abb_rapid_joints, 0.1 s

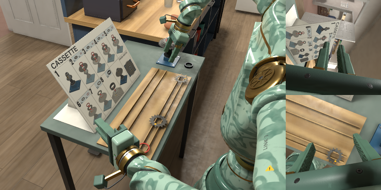R joints 113 56 -119 127 -122 67 22, 434 -199 148, 28 19 -94, 56 -83 0, 78. L joints 43 99 -77 125 -89 -41 92, 439 354 229, 88 -47 -1, 0 -1 100, 17. Torso joints 365. Base. Camera 152 741 734, 30 -70 -64, -92 -40 1
T_ROB_R: MoveAbsJ [112.9,55.6,-118.8,126.6,-122.1,66.6,22.1], vmax, fine, tool0;
T_ROB_R: g_MoveTo 78.4;
T_ROB_L: MoveAbsJ [43.1,98.9,-76.7,125.4,-88.7,-41.1,92.5], vmax, fine, tool0;
T_ROB_L: g_MoveTo 17.2;
Set_torso [365.4];
Set_base [0.0,0.0,0.0];

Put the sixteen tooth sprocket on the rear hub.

T_ROB_R: MoveAbsJ [108.4,43.6,-116.6,123.8,-121.3,68.1,23.9], vmax, fine, tool0;
T_ROB_L: MoveAbsJ [42.6,97.9,-77.3,124.4,-89.0,-41.7,92.4], vmax, fine, tool0;
Set_torso [372.3];
Set_base [-0.1,0.0,0.0];
